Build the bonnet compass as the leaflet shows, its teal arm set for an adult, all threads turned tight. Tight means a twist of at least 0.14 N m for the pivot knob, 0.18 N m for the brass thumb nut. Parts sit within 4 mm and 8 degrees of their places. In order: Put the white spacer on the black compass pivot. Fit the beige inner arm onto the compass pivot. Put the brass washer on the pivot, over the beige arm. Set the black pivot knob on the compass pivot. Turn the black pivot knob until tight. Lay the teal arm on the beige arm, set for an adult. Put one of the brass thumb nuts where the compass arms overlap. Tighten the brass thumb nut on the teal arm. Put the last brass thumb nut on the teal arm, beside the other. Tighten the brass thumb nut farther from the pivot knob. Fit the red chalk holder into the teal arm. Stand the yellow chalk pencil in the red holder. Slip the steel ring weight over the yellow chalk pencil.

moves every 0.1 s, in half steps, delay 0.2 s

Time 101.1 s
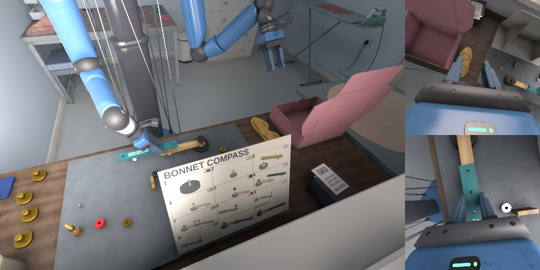C548 R462653368547587517533500406033e389594424 L577586418532579448415500447045e502594467

R500506500
R500508500
R500510500
R500510500
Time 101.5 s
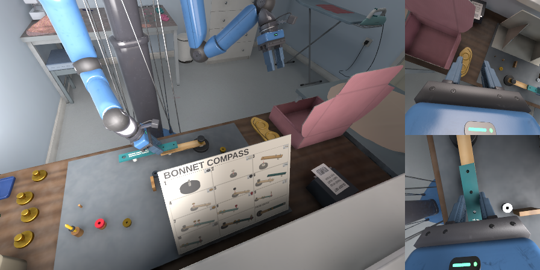C548 R462655368547587517533500406033e389594424 L577586418532579448415500447045e502594467

R500510500
R500510500
R500510500
R500508500
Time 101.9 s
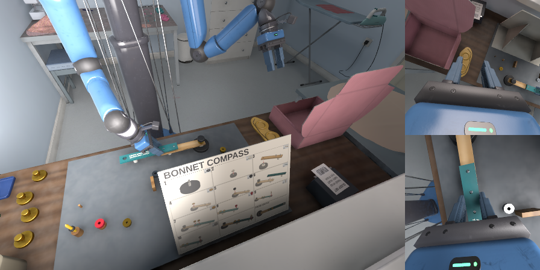C548 R462657368547587517533500406033e390594424 L577586418532579448415500447045e502594467

R498506501
R498504501
hold
hold
